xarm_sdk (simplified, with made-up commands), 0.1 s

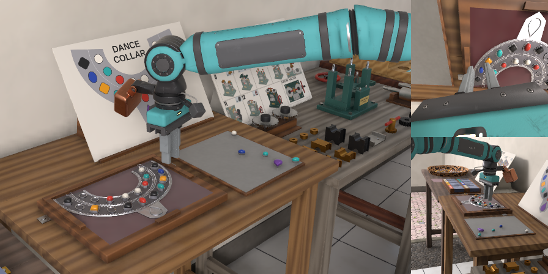R 803 206 900, 0 1 -100, 5 100 0, 24. Camera 255 1126 1450, 40 -81 -43, -89 -45 1
arm.set_servo_cartesian([803.2, 206.0, 899.7, 179.7, -0.1, 177.0])
arm.set_gripper_position(185)

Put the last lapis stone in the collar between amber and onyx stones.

arm.set_servo_cartesian([774.8, 138.6, 898.5, 180.0, 0.2, 184.0])
